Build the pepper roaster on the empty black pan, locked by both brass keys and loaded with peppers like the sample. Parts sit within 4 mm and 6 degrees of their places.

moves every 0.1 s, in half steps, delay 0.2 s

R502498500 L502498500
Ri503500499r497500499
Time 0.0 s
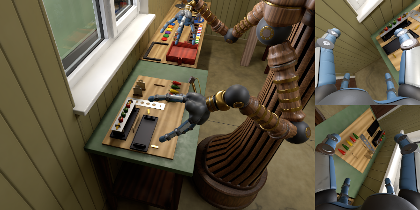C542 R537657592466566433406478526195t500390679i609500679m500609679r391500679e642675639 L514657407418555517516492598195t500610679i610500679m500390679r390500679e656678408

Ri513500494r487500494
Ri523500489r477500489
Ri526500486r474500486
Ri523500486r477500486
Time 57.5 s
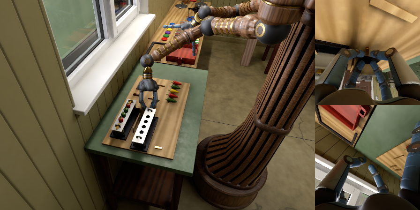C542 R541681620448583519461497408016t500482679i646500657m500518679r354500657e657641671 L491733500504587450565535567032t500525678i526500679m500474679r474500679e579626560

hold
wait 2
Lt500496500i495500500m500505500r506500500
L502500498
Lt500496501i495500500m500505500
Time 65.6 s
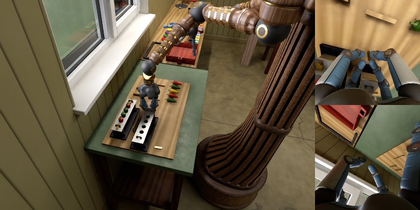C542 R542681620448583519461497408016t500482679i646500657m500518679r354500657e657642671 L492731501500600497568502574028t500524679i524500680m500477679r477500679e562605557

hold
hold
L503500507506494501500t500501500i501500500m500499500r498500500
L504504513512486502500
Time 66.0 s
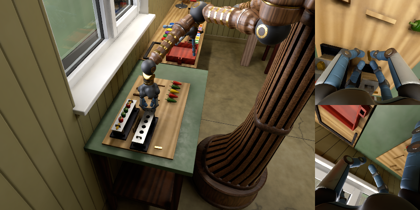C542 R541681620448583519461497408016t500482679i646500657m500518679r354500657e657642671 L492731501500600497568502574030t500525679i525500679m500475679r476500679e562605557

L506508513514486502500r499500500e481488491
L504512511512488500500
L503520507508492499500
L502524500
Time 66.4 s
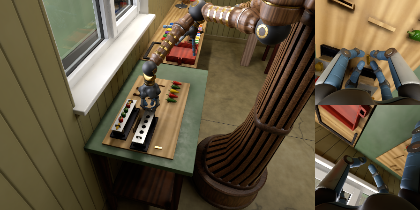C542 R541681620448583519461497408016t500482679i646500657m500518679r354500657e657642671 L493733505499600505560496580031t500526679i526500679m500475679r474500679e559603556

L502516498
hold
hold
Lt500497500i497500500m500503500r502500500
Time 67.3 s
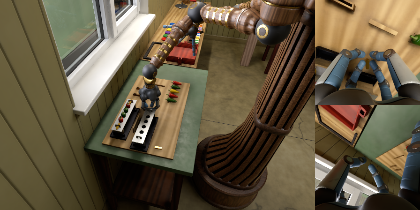C542 R541681620448583519461497408016t500482679i646500657m500518679r354500657e657642671 L493736506499600507559495580023t500521679i522500679m500479679r478500679e558605555

Lt500497500i496500500m500504500r504500500
Lt500498500i497500499m500504499r503500499
Lt500498499i497500498m500504498r504500498
Lt500497499i495500498m499506497r505500498
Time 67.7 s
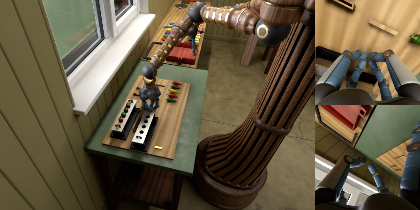C542 R541681620448583519461497408016t500482679i646500657m500518679r354500657e657642671 L493736506499600507559495580014t500517678i516500678m501483679r482500678e558605555

Lt500497499
Li498500500r504499499
hold
Li499500499
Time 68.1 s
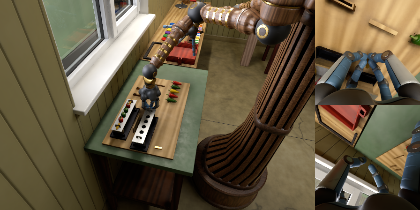C542 R541681620448583519461497408016t500482679i646500657m500518679r354500657e657642671 L493736506499600507559495580009t500514677i513500677m501486677r484502677e558605555

Lt500503502i504500503m498498502r499498502
L502500498i504500502m498497502
L508500512r499497502
L514502523m498497501
L517502531m498498501
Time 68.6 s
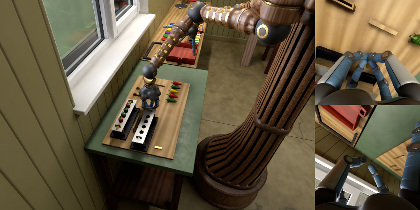C542 R541681620448583519461497408016t500482679i646500657m500518679r354500657e657642671 L493736506499600507559495580012t500516679i515500678m501484679r484501679e559604556

L517504529e516494511
L511504518
Lt500502500i503500501m498498501r497500500
Lt500508500i508500500m499491500r491500499
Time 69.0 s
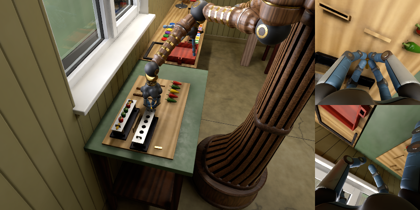C542 R542681620448583519461497408016t500482679i646500657m500518679r354500657e657642671 L496736512499600507559496580015t500517679i516500679m500482679r483499680e563603558

Lt500509500i509500500m499489500r488501499
Lm499488500r489501500
Lm500494500r496501500
Lr501500500
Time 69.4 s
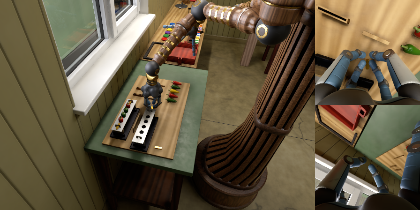C542 R541681620448583519461497408016t500482679i646500657m500518679r354500657e656642671 L496736513499600507559495580029t500524679i523500678m499475679r475499678e563603558

L501496496m501500500
L501482492498500500500m501502500
L503468484496500499500m501503500
L505470472492500499500
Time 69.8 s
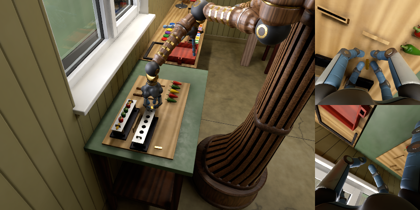C542 R541681620448583519461497408016t500482679i646500657m500518679r354500657e657642671 L496736513499600507559495580035t500526679i526500679m499471679r474500679e563602559

L507482463490500500500
L505494472492500499500
hold
hold
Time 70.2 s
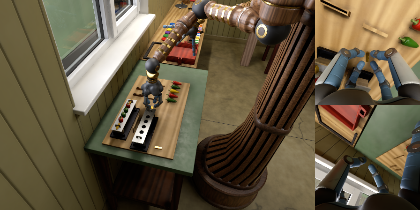C542 R541681620448583519461497408016t500482679i646500657m500518679r354500657e657642671 L497730507499600501559500581032t500526679i526500679m500474679r474500678e565601560

hold
L501502496500506502500t500502500i502500500m500498500r498500500
L501506496500514502500
L503510496500514500500e495510495
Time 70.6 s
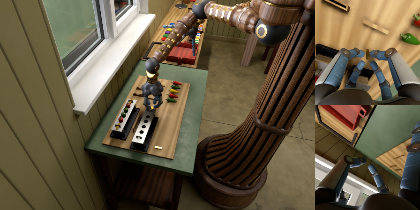C542 R541681620448583519461497408016t500482679i646500657m500518679r354500657e657642671 L497731507500600500560500580032t500526679i526500679m500474679r474500678e565602560

L501516496502512500500
L501522496
L501524496500502500500
L502514498
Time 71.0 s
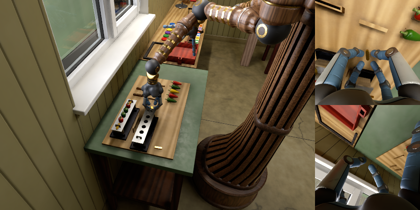C542 R541681620448583519461497408016t500482679i646500657m500518679r354500657e657641671 L497734506499600500567500574036t500528679i527500679m500472679r472500678e564605559

hold
hold
L501498496t500497500i498500500m500503500r502500500
Lt500494500i495500500m500505500r504500500
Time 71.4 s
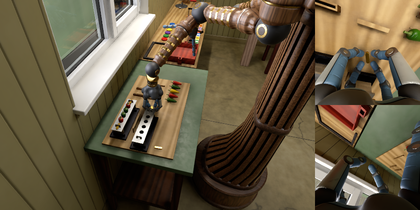C542 R541681620448583519461497408016t500482679i646500657m500518679r354500657e657641671 L497736506500600500568500574036t500528679i527500679m500472679r472500679e564606559

Lm500505500
Lt500494500i495500500m500505500r504500500
Lt500494500i495500500m500506500r505500500
Lt500494500i495500500
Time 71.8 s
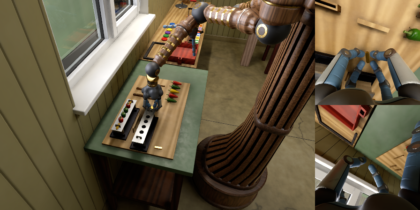C542 R541681620448583519461497408016t500482679i646500657m500518679r354500657e657641671 L497736506500600500568500574026t500522679i524500679m500476679r476500679e564606559

Lt500494500i495500500m500506500r505500500
Lt500499499i500500499m500506499r505500500
Lm500501499r505500500
Lt500495497i495501497m500504497r503500498
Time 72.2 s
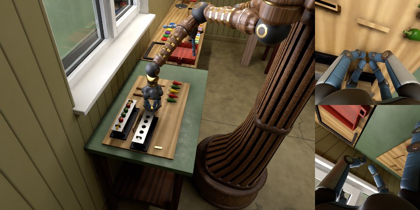C542 R541681620448583519461497408016t500482679i646500657m500518679r354500657e657641671 L497736506499600500568500574016t500517680i520499680m500481680r480500679e564606559

Lt500492497i490501496m499508495r506500496
hold
Lm499507497r505499497
Lt500496498i492501497m499507497r505499497
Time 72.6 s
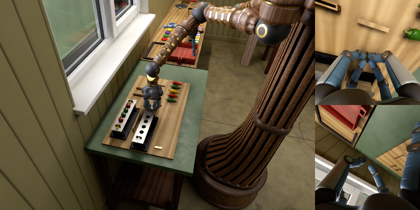C542 R541681620448583519461497408016t500482679i646500657m500518679r354500657e657641671 L497736506499600500568500574009t500513678i517499678m501485677r484501678e564606559

Lt500495498i491501496m499508496r507499497
Lt500495497i490502495m499509495r508499496
Lt500494496i490502494m499510494r509498495
L502498498t500493496i489502494m499511494r509498495
L502478498t500492496i488502493m498512493r510498494
L500452498
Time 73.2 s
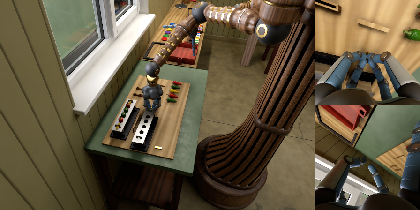C542 R541681620448583519461497408016t500482679i646500657m500518679r354500657e657641671 L497736506500600500568500574006t500512677i515497677m502486677r485502677e564606559

L498428498500502500500e503452509
L499416492e503442509
L498410479500506500500e497444504
L497410463500510500500e492452499
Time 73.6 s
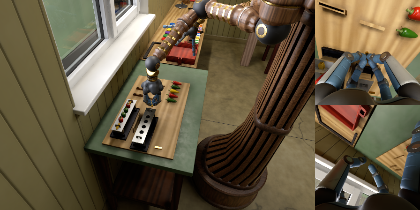C542 R541681620448583519461497408016t500482679i646500657m500518679r354500657e657641671 L496722506499600500568501573005t500511677i515497677m502486677r485503677e566596561

L491428435500514498500e470470484
L489450413500520498500e452484473
L486476400500524500500e438506460
L486496398500524500500e438522458
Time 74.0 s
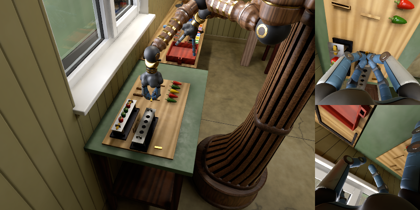C542 R542681620448583519461497408016t500482679i646500657m500518679r354500657e656642671 L495706493499600500576500565005t500511677i515497677m502486677r485503677e560588558

L491514415500518500500e448532462
L495526438500514500500e461536469
L498536467e477534480
L500540490e492532490
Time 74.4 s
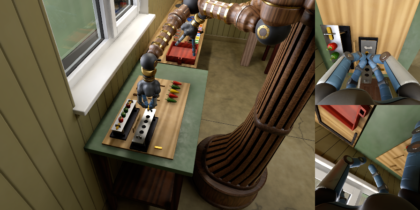C542 R541681620448583519461497408016t500482679i646500657m500518679r354500657e657642671 L492708475500600501585500553005t500511677i515497677m502486677r485503677e549593550

L502526498e497518495
L502508498e498508498
hold
hold
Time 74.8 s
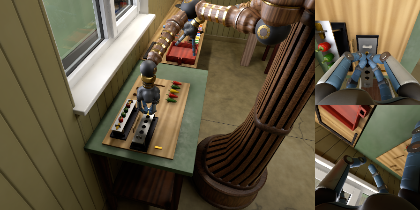C542 R541681620448583519461497408016t500482679i646500657m500518679r354500657e657642671 L492714474500600500585500552005t500511677i515496677m502486677r485503677e548597549

L502506498500508500500
L502516502500516500500
L503516505500516500500
L505512505500512500500
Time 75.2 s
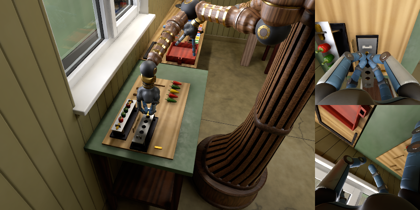C542 R541681620448583519461497408016t500482679i646500657m500518679r354500657e657642671 L492716474500600500588500547005t500511677i515496677m502486677r485503677e548599549

L504506509500508500500
L504500509
L503498505
hold
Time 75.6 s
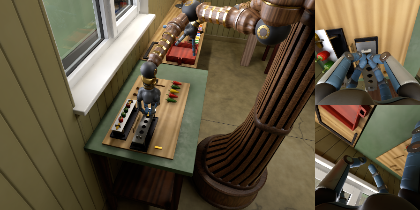C542 R541681620448583519461497408016t500482679i646500657m500518679r354500657e657642671 L493717476500600500591500541005t500511677i515496677m502486677r485503677e550601550

L500500498
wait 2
Lt500497498i493504496m498507496r506497497
Lt500505500i501504499m498499499r499497500
Lt500510501i506504501m498493501r494497502
Lt500511502i508503502m498491502r493497502
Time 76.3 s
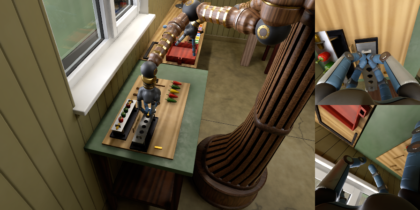C542 R541681620448583519461497408016t500482679i646500657m500518679r354500657e657642671 L493717477500600500591500542005t500511677i515497677m502486677r485503677e550601550

Li509503503r493498502
Lt500503501i509503504r497500501
L502492498i509503503m500499500
L501486492t500499500i509504504
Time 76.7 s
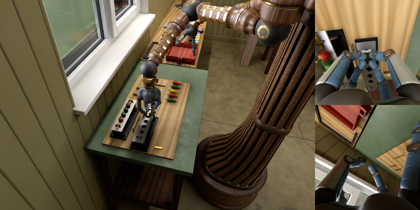C542 R541681620448583519461497408016t500482679i646500657m500518679r354500657e657642671 L493717476500600500591500542025t500522679i518498677m500478679r478500679e550601550

L503488474i508504503e482492487
L503494452
L501498437i499500500
L501502437i496498499
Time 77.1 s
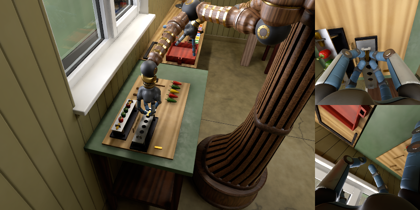C542 R541681620448583519461497408016t500482679i646500657m500518679r354500657e657642671 L493715473500600500591500541024t500522679i526502681m500478678r478500679e547599548

L501508460i495498498
L501512484
L502510498
L503506505
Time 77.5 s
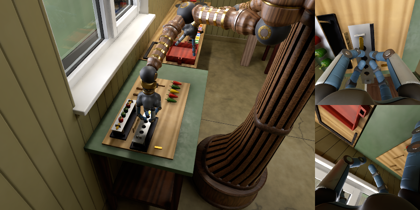C542 R541681620448583519461497408016t500482679i646500657m500518679r354500657e657642671 L493716463500600501591500541024t500522679i523500680m500478678r478500679e542603543

L503504507
L505502507
L504500509
L504500513e507492507
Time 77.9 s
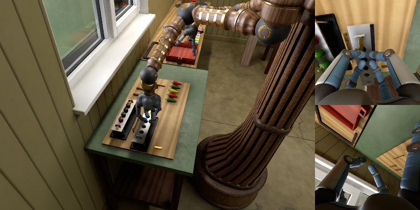C542 R541681620448583519461497408016t500482679i646500657m500518679r354500657e657642671 L493718464500600500591500541024t500522679i522500679m500478678r478500679e543603544

L505500515
L506500513
L504500511
L503500507i505501503
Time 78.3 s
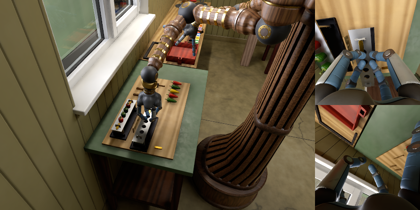C542 R541681620448583519461497408016t500482679i646500657m500518679r354500657e657641671 L494717467500600500591500542024t500522679i519499677m500478678r478500679e545602546

L503502505
L502502502i507502504
Li509502505
Li510502505
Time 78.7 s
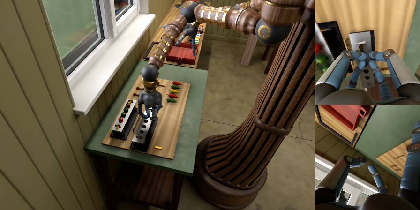C542 R541681620448583519461497408016t500482679i646500657m500518679r354500657e657641671 L494717469500600500591500542024t500522679i517499676m500478678r478500679e546601547

Li511502505
Li512503506
Li513503506
L500498498i514503506
L500494498i514503506
L500490498i514502506
L499490494
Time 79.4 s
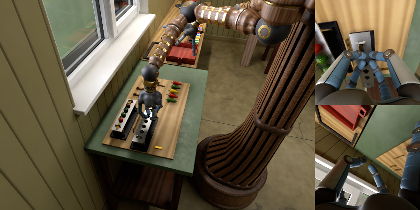C542 R541681620448583519461497408016t500482679i646500657m500518679r354500657e657641671 L494717469500600500591500542024t500522679i520501678m500478678r478500679e546601547

L497494485i507500502
L496498477i499499499
L493498470i492498497
L493498470i491498496e481504482
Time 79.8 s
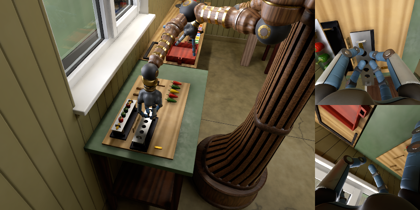C542 R541681620448583519461497408016t500482679i646500657m500518679r354500657e657641671 L494715467500600500591500541024t500522679i532502683m500478678r478500679e545601546

L497500481i492499497e486500487
hold
Li498500499
hold
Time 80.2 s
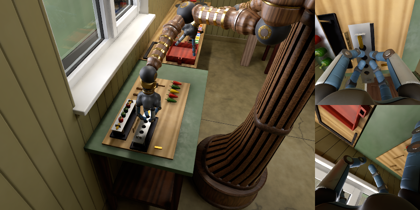C542 R541681620448583519461497408016t500482679i646500657m500518679r354500657e657642671 L493715463500600500591500541024t500522679i523500680m500478678r478500679e542601543

L501500496
L499504494
L499510494
L501512494
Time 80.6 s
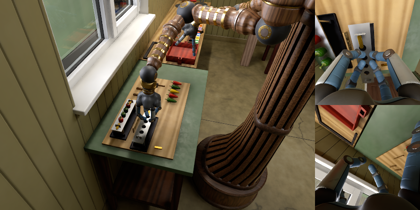C542 R541681620448583519461497408016t500482679i646500657m500518679r354500657e657642671 L493715463500600500591500541024t500522679i521500679m500478678r478500679e542601543

L503510496
L502506502
L503502507
L504500509
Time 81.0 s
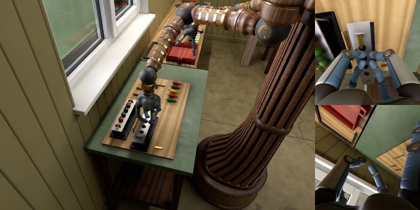C542 R541681620448583519461497408016t500482679i646500657m500518679r354500657e657642671 L493717462500600500591500542024t500522679i521500679m500478678r478500679e542603543

L504500511
L504500511
L506500509
L506500509
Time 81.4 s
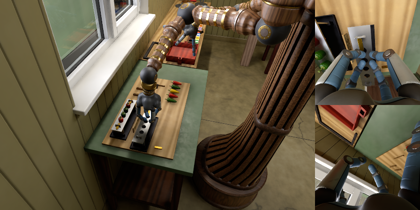C542 R541681620448583519461497408016t500482679i646500657m500518679r354500657e657642671 L493718465500600500591500541024t500522679i521500679m500478678r478500679e544603545

L504500511
L504498509
L505498507
hold
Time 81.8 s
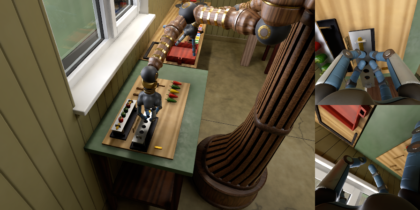C542 R541681620448583519461497408016t500482679i646500657m500518679r354500657e657642671 L494718468500600500591500541024t500522679i521500679m500478678r478500679e546602546

L502500502
hold
hold
hold
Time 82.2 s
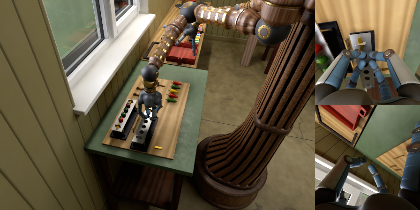C542 R541681620448583519461497408016t500482679i646500657m500518679r354500657e657642671 L494718469500600500591500541024t500522679i521500679m500478678r478500679e547602547

L499474492e494478499
L501450486500498500500t500503500i504500501m500498501r498500500
L502446476500486500500r497500500
L508458467500472500500i503500500m500497500
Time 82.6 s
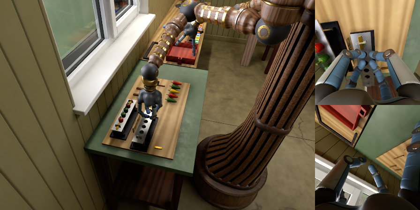C542 R541681620448583519461497408016t500482679i646500657m500518679r354500657e657642671 L494712468499600500591500542025t500522679i522500679m500478679r478500679e546598547

L508476465500466500500
L510494465500464498500m500499500e477492480
L510502469500464500500e479494480
L510504469500464500500e481494482
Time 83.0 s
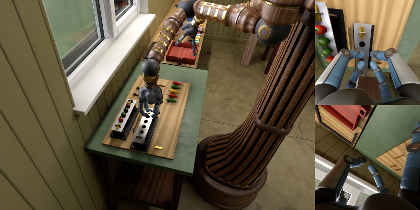C542 R541681620448583519461497408016t500482679i646500657m500518679r354500657e657642671 L496706461500600500578500563030t500525679i525500679m500475679r475500679e542594544

L512506470500464500500
L512506468500462500500
L512504470500462500500
L512504470500464500500
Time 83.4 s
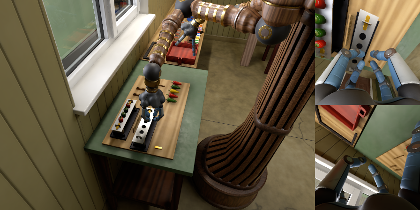C542 R541681620448583519461497408016t500482679i646500657m500518679r354500657e657641671 L498708455500600500557500582030t500525679i525500679m500475679r475500679e538593540

L512506468500464500500e480498478
L512506470500464500500e478492476
L510506469500464500500e480498476
L510504469500464500500e482504476
